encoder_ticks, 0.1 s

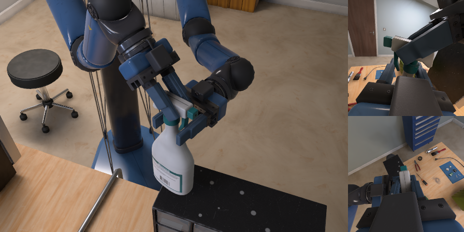R joints -6 58 87 13 -100 -11, 765 -93 1404, 66 30 -69, 41 -91 0, 28. L joints -11 50 63 74 -60 -63, 764 -110 1354, 38 -92 -3, -92 -38 1, 53. Torso joints 820. Camera 1166 -284 1842, -63 29 -72, 41 91 1
1980,2703,3042,2200,916,1927,28,1919,2612,2760,2892,1371,1334,53,820

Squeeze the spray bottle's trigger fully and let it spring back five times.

1979,2707,3043,2196,903,1930,0,1920,2612,2762,2891,1369,1337,80,820
